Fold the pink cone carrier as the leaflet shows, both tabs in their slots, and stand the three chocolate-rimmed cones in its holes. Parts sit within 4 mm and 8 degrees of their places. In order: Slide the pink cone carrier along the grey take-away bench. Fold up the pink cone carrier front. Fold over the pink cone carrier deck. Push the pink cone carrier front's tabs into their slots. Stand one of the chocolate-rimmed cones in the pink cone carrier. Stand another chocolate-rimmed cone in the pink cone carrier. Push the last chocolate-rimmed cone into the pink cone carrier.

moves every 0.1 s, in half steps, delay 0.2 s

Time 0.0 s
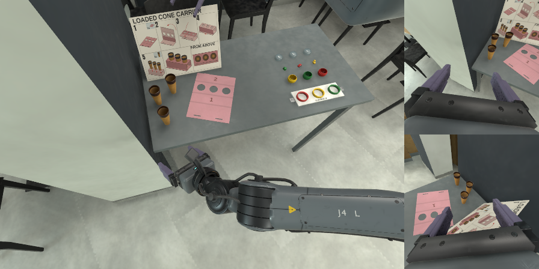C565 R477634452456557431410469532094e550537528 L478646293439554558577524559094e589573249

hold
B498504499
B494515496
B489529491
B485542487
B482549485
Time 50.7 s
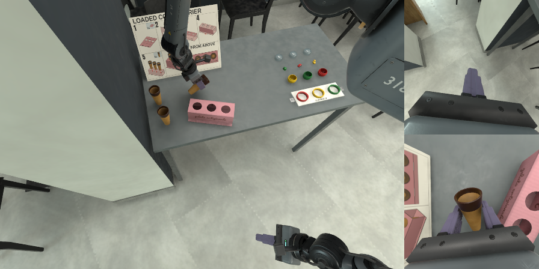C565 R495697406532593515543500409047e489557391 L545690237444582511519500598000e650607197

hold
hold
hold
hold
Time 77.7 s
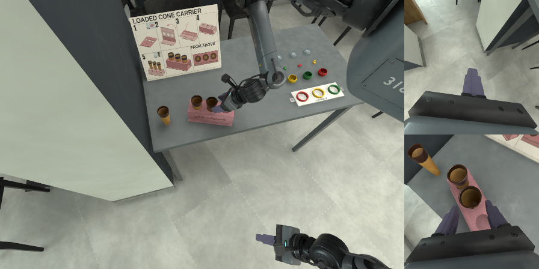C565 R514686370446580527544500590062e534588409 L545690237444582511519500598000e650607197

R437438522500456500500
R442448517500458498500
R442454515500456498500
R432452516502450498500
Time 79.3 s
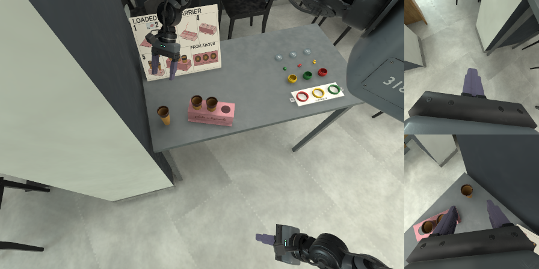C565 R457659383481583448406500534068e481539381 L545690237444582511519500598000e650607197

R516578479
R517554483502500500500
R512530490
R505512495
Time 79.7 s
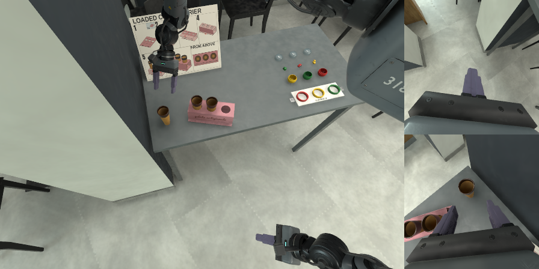C565 R457679378485583446404500527068e488552391 L545690237444582511519500598000e650607197

hold
R500500500
hold
R500504498
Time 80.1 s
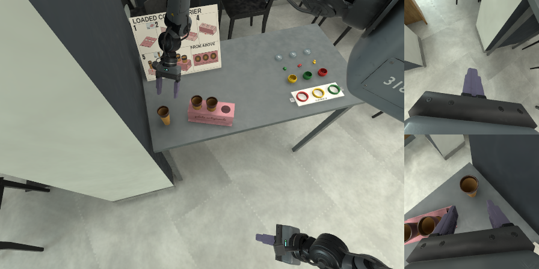C565 R458681377485583447404500526068e489553391 L545690237444582511519500598000e650607197

R496516491
R494532481
R490546469
R489554463
R489556463
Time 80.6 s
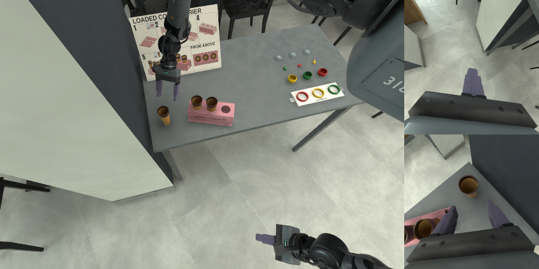C565 R458685375485583447404500526068e490556393 L545690237444582511519500598000e650607197

R490556465500502500479
R492552467
R493544471
R494528481
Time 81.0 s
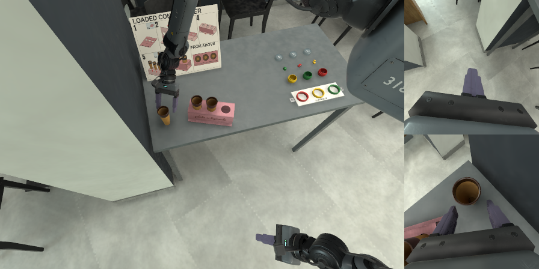C565 R455698367485583446404500527068e496568395 L545690237444582511519500598000e650607197

R498514490
R498506498
R500502500
hold
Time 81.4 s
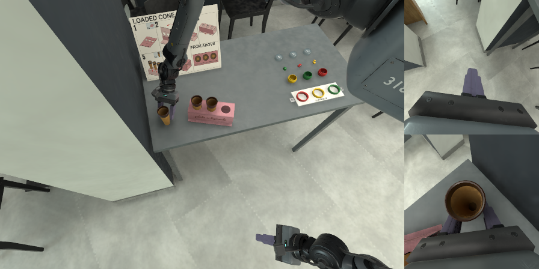C565 R454705362485583447404500527047e498576394 L545690237444582511519500598000e650607197

hold
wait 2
R500494500
R500488500500498500500
R500478500
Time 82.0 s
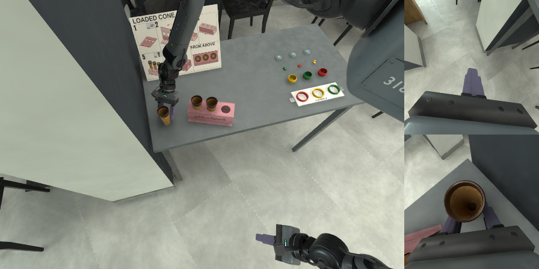C565 R454705362485583447404500527047e498576394 L545690237444582511519500598000e650607197

R498468500
R498458500
R500452500
R502448500
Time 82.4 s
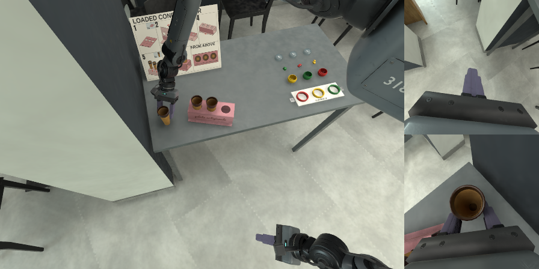C565 R454700362485583447404500526047e496571395 L545690237444582511519500598000e650607197

R504444497
R511438494500504500500
R523436492500506500500
R540438487498510500500
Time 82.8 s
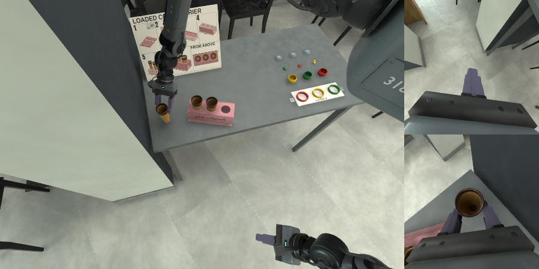C565 R455689362485583447404500527047e490558392 L545690237444582511519500598000e650607197

R554440484498512500500
R564444482500514500500
R568448484500516500500
R574454484498518500500
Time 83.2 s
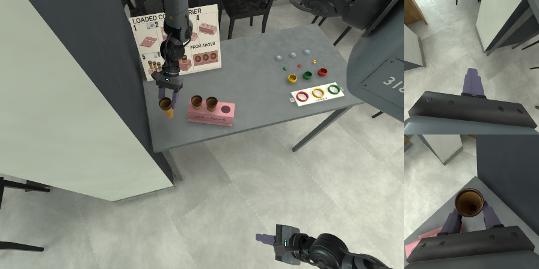C565 R463674360481583448406500534047e483542384 L545690237444582511519500598000e650607197

R579460486498518500500
R581466489500518500500
R582472493500518500500
R584480495500518500500
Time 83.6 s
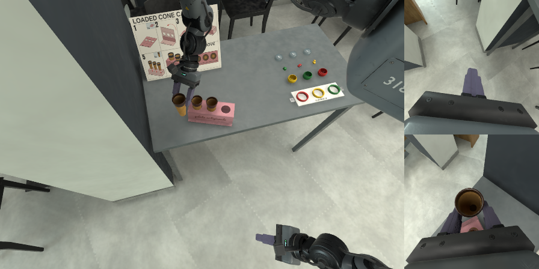C565 R481663356473583452412499548047e481534378 L545690237444582511519500598000e650607197

R587486496498518500500
R587492500498520500500
R586498505500522500500
R587506509500522500500
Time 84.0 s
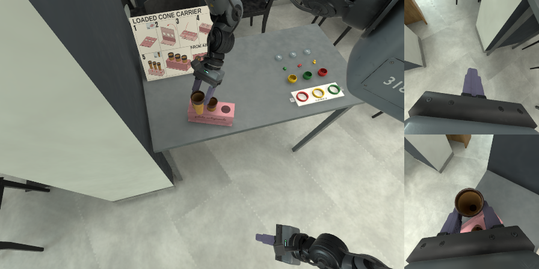C565 R500658355466583456420499560047e484541385 L545690237444582511519500598000e650607197

R584514513498524500500
R577524521498528500500
R568534528500530500500
R551544535500530500500
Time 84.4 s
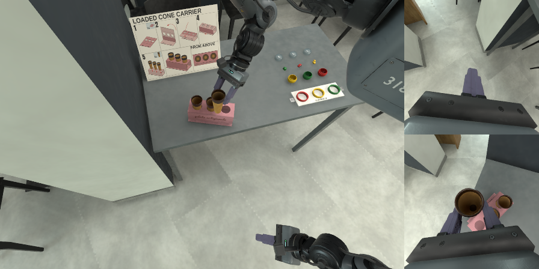C565 R516660357460583462430499572047e492553395 L545690237444582511519500598000e650607197

R532550543500530500500
R509548541500530500500
R495544538500526500500
R489532526500516500500
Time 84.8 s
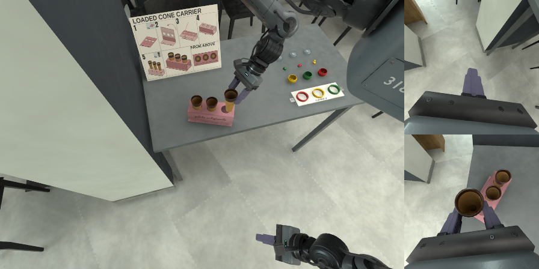C565 R528670366451583473451500587047e509571405 L545690237444582511519500598000e650607197

R489518516502510500500
R491506508
hold
R500500500
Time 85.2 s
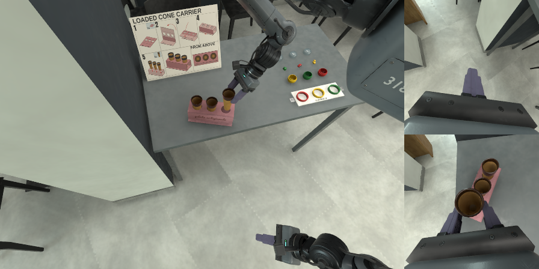C565 R526676371448583479462499592047e510573405 L545690237444582511519500598000e650607197

hold
hold
R502506502498500500500
R505516503
R504530501498500500500
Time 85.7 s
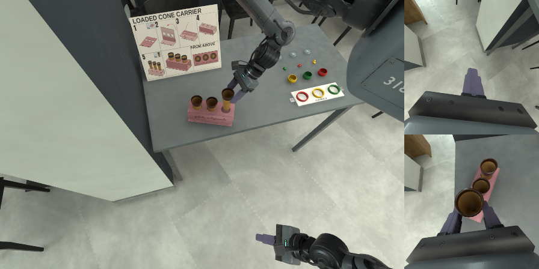C565 R526676371448583479462499593047e510573405 L545690237444582511519500598000e650607197

R502540500
R500546500
R500548500
R500544500
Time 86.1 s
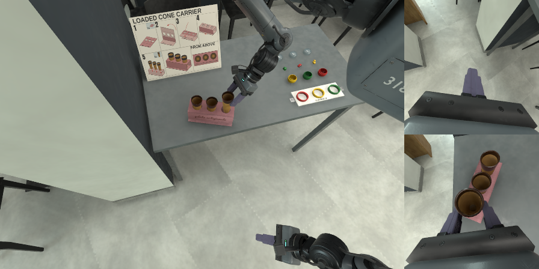C565 R527684371448583478462500593047e513577406 L545690237444582511519500598000e650607197

R502538502
R500530502
R500522500
R500514500
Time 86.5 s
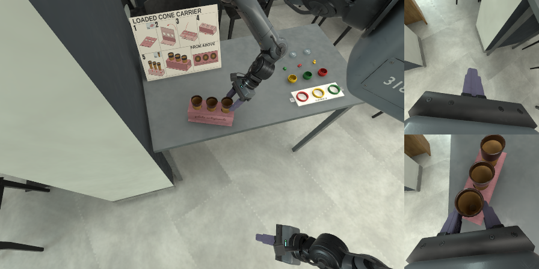C565 R527693371448583478462500593047e517582405 L545690237444582511519500598000e650607197

R500508500500500500515
R500504500
hold
hold
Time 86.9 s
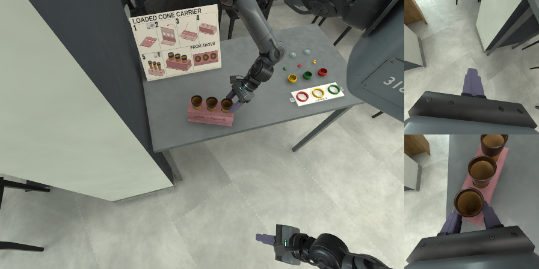C565 R527696371448583478462500593047e518584405 L545690237444582511519500598000e650607197

hold
hold
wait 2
R502494502 L500500500500500500540
R507486503 L500500500500500500540
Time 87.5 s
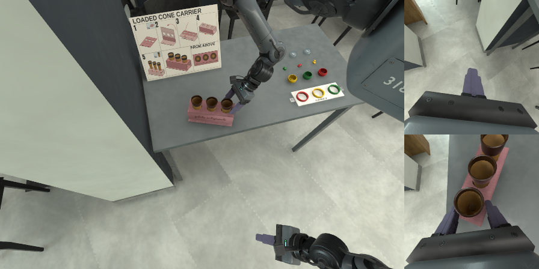C565 R527696371448583478462500593062e518584405 L545690237444582511519500598000e650607197

R515474505 L500500500500500500540
R522464508 L500500500500500500540
R526454511502500500500 L500500500500500500540
R533448514504500497500 L500500500500500500540
